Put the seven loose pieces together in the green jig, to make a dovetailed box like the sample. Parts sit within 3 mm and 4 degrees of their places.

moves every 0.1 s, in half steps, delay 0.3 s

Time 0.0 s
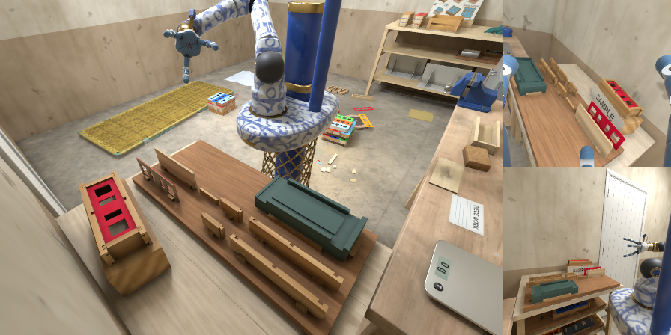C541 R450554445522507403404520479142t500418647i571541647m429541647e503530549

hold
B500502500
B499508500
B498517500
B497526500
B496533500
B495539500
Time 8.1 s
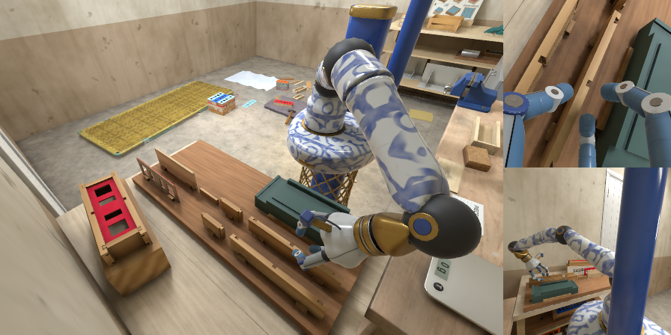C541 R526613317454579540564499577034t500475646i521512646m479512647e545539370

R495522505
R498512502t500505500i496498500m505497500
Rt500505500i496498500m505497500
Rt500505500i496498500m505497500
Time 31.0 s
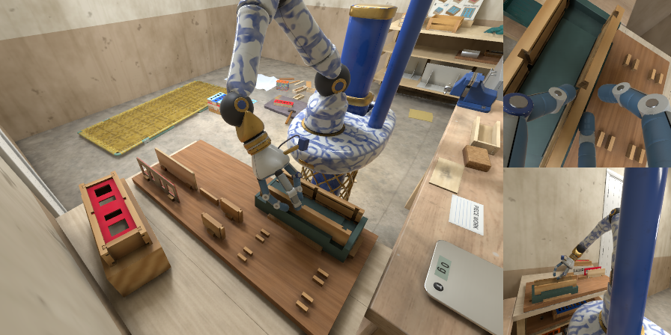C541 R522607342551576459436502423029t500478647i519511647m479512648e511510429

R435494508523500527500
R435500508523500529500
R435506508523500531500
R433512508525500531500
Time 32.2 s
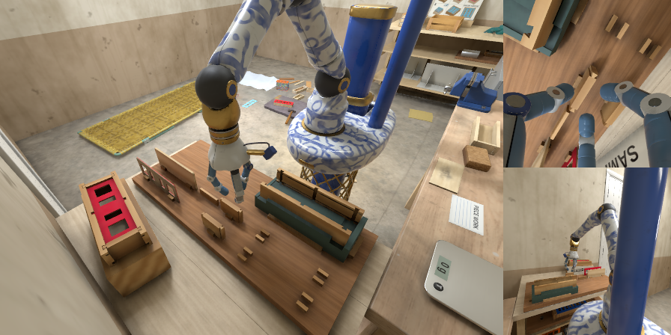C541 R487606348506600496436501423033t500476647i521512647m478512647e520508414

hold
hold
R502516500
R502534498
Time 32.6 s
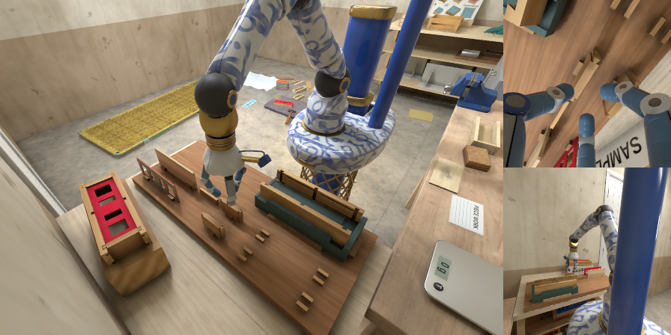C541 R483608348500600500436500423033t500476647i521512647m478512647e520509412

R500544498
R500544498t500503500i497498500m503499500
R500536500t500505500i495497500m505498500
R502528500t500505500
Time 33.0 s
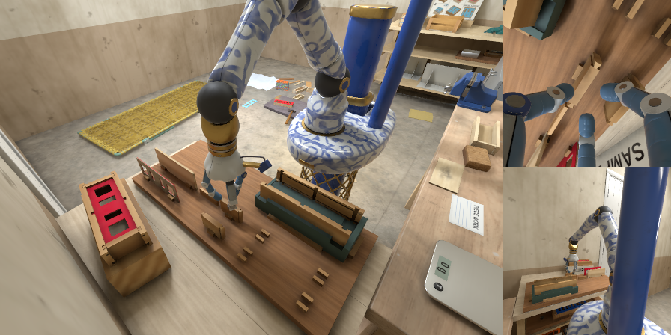C541 R483613348500600500436500423033t500476647i521512647m478512647e520510411

R500514500t500505500i495497500m505497500
Rt500505500i495497500m505497500
Rt500505500i495497500m505497500
Rt500501500i497498500m505497500
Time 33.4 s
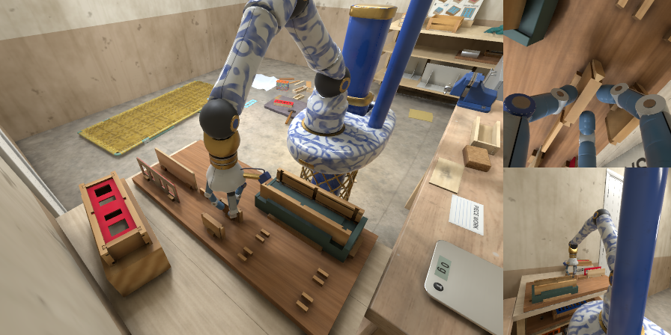C541 R484620348500600500436500423023t500481647i517510647m482510647e517513409

Rt500500499i500500499m505497499
Rm506496499
Rm506496499
Rt500507497i492495496m506496496
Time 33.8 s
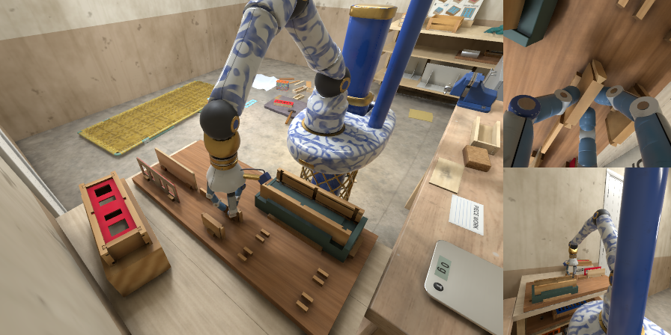C541 R484620348500600500436500423016t500482648i513508648m487508648e517513408

Rt500517492i481488489m516489488
Rt500526486i472483480m524484479
Rt500527484i476484480m524482479
Ri479484482m522483480
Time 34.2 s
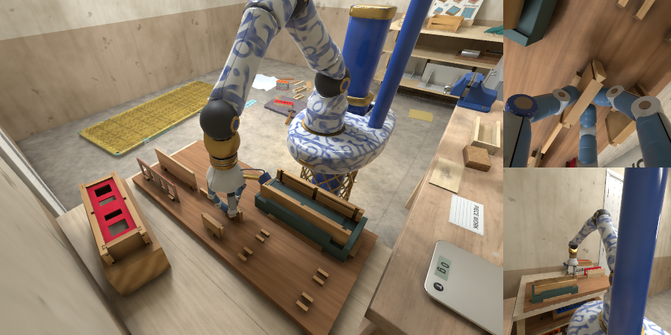C541 R483620348500600500436500423011t500482647i511507645m492506646e517513408

R500496500i480484483m521483481
R500482500t500525485m521482481e498494510
R502464498500498500500
R511444496500492500500
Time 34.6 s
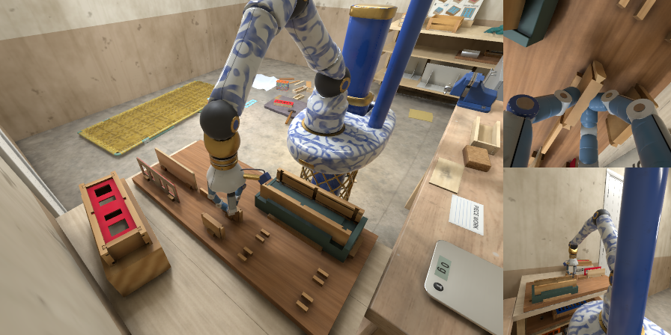C541 R484620348500600500436500423005t500484646i506506644m495506644e517513408

R524434492500486500500t500526485i481483483m520481481
R541440489500476500500
R551454487500466500500
R558464485500462498500i481482483m519480481
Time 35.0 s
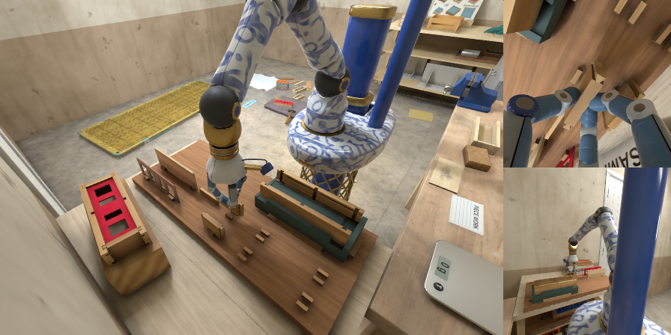C541 R485611347500600500439500421005t500484646i506506644m495505644e519511411

R558468483500464498500
R558472485500464500500t500525485i477485480m524484479
R558476485500464500500
R558480485502462498500
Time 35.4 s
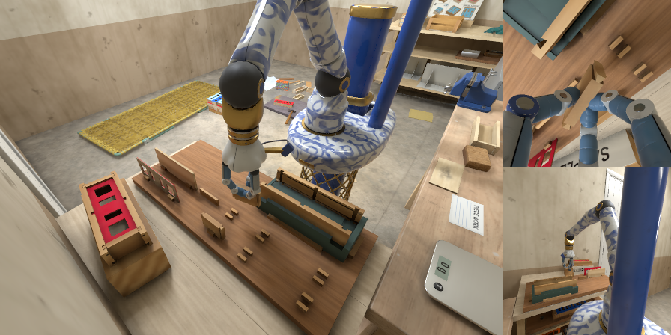C541 R496602345500600499460499408005t500484646i506505644m495505644e525505414

R556482484502464498500i477484480
R556486482500464500500
R556488484500464500500
R556492484500464498500
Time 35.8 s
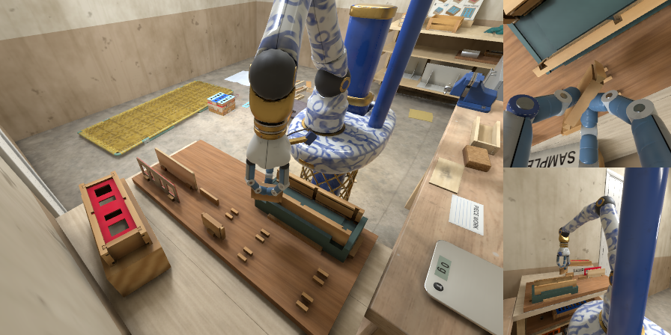C541 R509597342500600500486500401005t500484646i505506643m495506644e530503414

R556496484500464498500
R558500485500464500500
R558500485500464500500
R556502484500464498500
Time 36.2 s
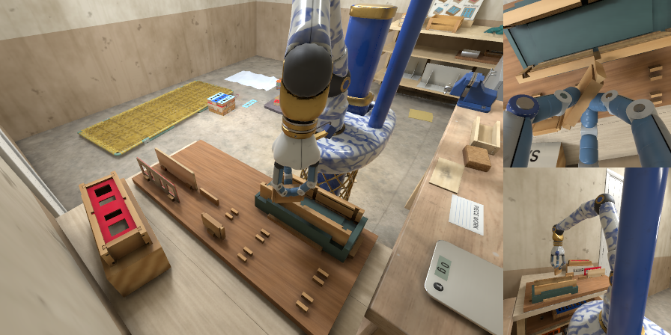C541 R521594338500600500513500401005t500484646i505506643m495506644e533501414

R556504484500464498500
R556504484500464500500
R556502484500464500500e501506486
R556502484500464500500e499508484
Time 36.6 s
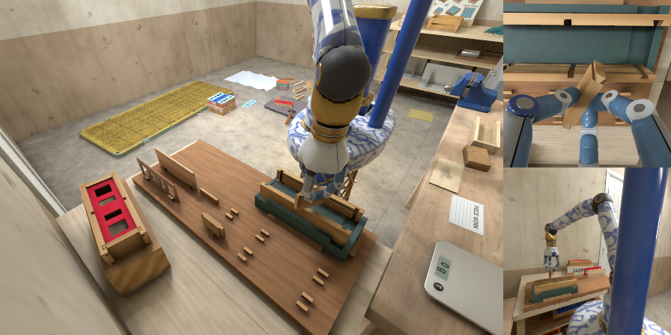C541 R533595335500600500539500408005t500484646i505506643m495506644e535501412

R554504486500464500500
R551504487500468500500
R543502488500472500500
R531500490498480498500
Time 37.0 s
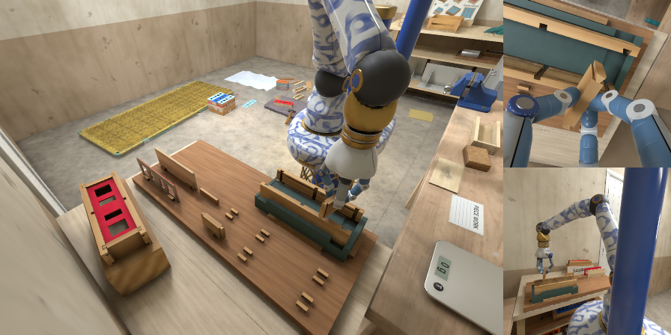C541 R545596332500600500562500422005t500484646i505506643m495506644e536503408

R522500494498486498500
R511500498
hold
hold
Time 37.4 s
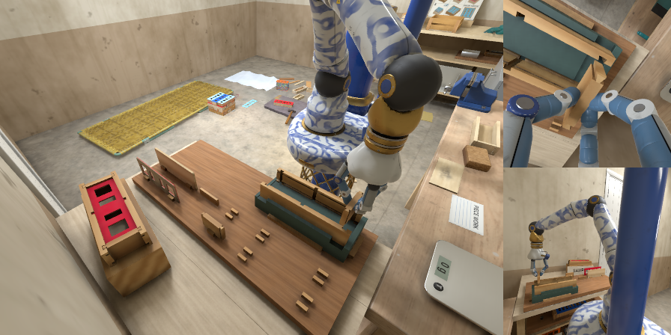C541 R554596330500600500576500434005t500484646i505506643m495506644e537504405

hold
hold
R500502500502500500500
R502506498
R502508498504498501500
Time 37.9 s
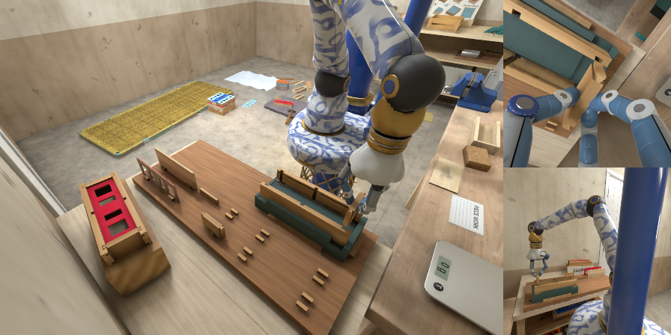C541 R554596330500600500577499436005t500484646i505506643m495506644e537504405

R502508498
R500510500
R500510500
R500510500
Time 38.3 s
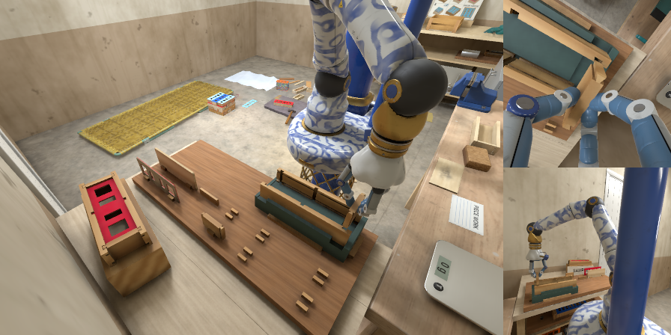C541 R555598330500600502577501436005t500484646i505506643m495506644e537505403

R502510500
R500512500
R500512500
R500512500
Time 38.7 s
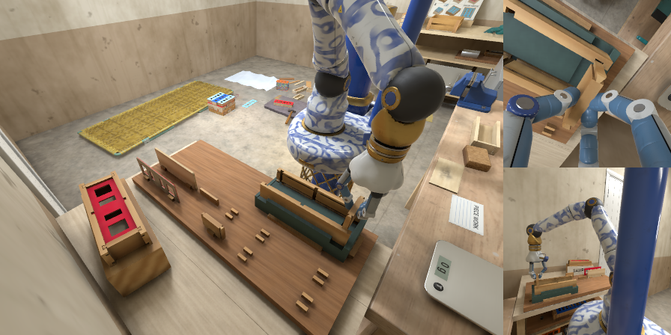C541 R555600330500600502577501437005t500484646i505506643m495506644e536506402

R500510500
R500510500
R500510500
R500512500
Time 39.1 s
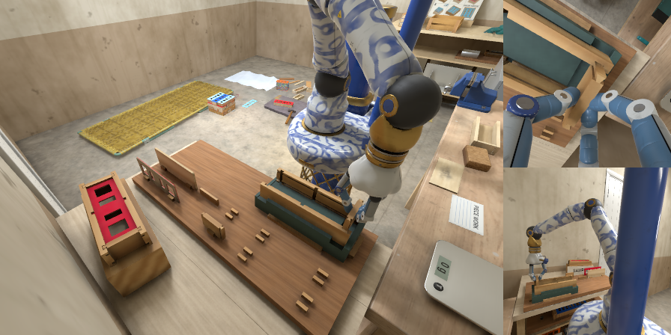C541 R555603330500600502577501436005t500484646i505506643m495506644e536507401

R500512500
R500512500
R500510500
R500510500
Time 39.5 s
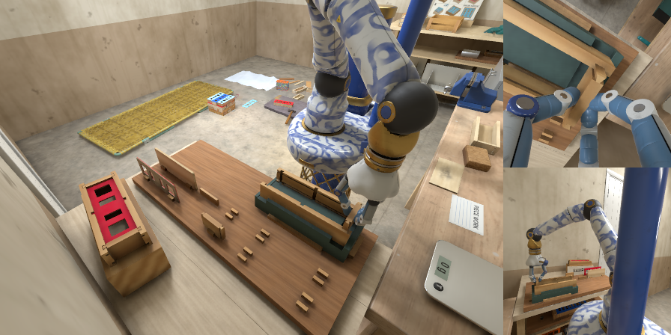C541 R555605330500600502577501436005t500484646i505506643m495506644e536507400

R500510500
R500512500
R500512500
R500512500
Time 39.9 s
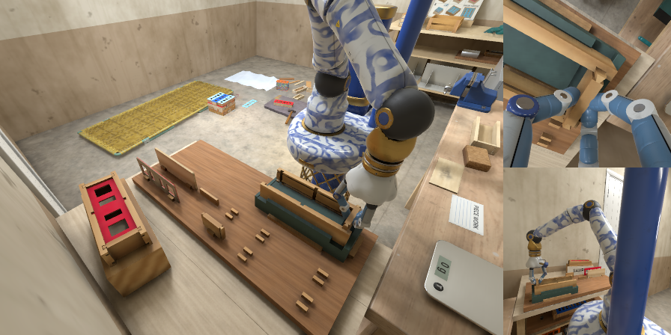C541 R555607330500600502577501436005t500484646i505506643m495506644e535508399

R500510500
hold
hold
Rt500519490i482488486m519487485
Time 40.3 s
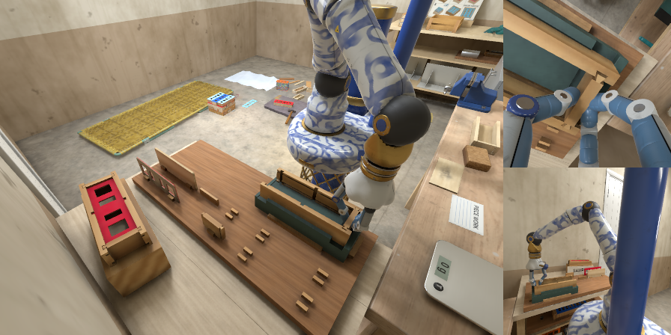C541 R555610330500600502577501436005t500484646i505506643m495506644e535509398

R500498500t500507497i493495496m507495496
Rt500499500i501500500m499500500
R500498500t500499500i501501500m499501500
R498496500t500499499i501501499m499501499
Rt500499499i502501499m499501499
R500496500t500497500i503501500m497501500
Rt500497500
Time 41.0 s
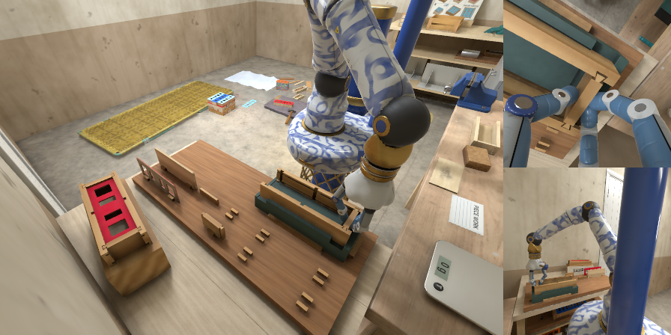C541 R555610330500600502577501436009t500481647i507507644m493507645e535509398

Rt500498500i503501500
Rt500501500i505502502m494502501
R500498500i506502502m493502501
R500482500i506501502m493502501
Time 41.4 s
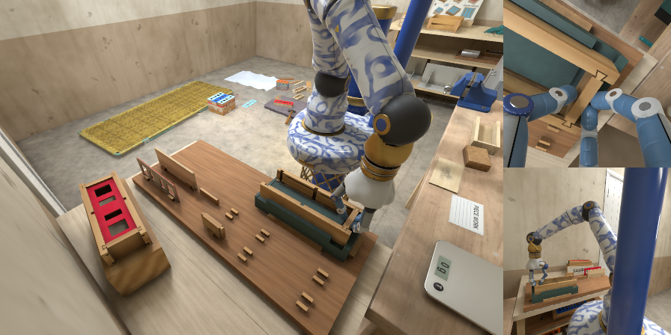C541 R555609330500600502577501436014t500479646i509508644m491508645e535509398

R498464502t500499500i505501501m495501501
R484452509499506504500t500499500m497501501
R468448516500514508500i502501501
R446460528500522512500
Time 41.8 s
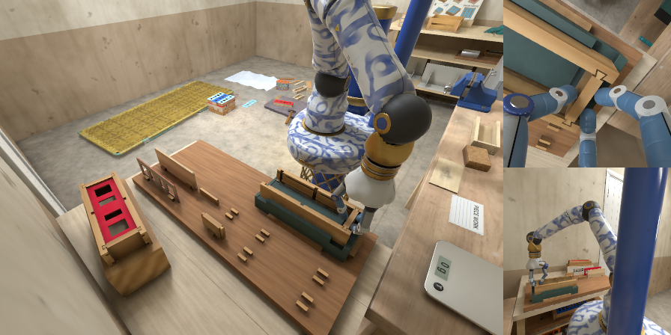C541 R555608330500600502577501436021t500480646i515510646m485510646e535508399

R428478537499528516500
R421488542499530518500
R421490542500532520500
R421490542500532520500
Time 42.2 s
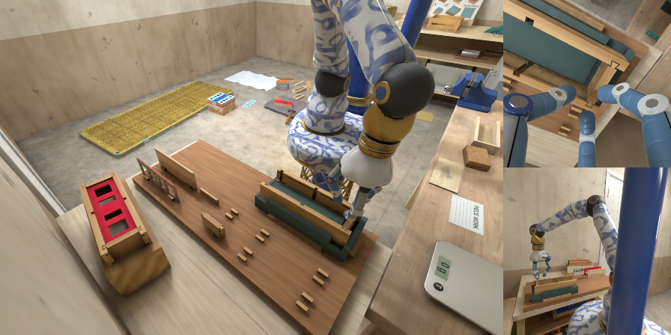C541 R548598333495600501571505429026t500479646i518511646m482511646e538503406

R419492541500532520500
R419492541498532520500
R419494539498532520500e499496516
R419498539500532520500e494498511
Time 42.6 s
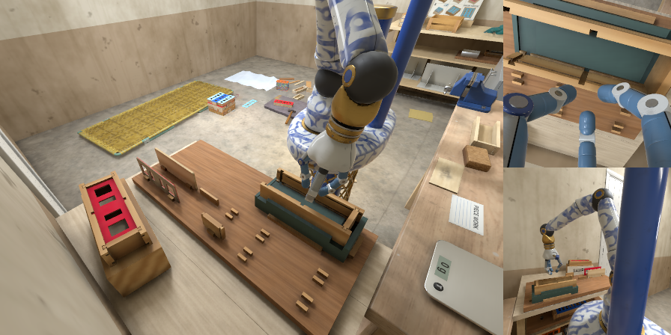C541 R530596341482598503552512415026t500479646i518511647m482511646e541499413

R419500539500532520500
R419500541498532520500
R421502542498532520500
R419504539500532520500
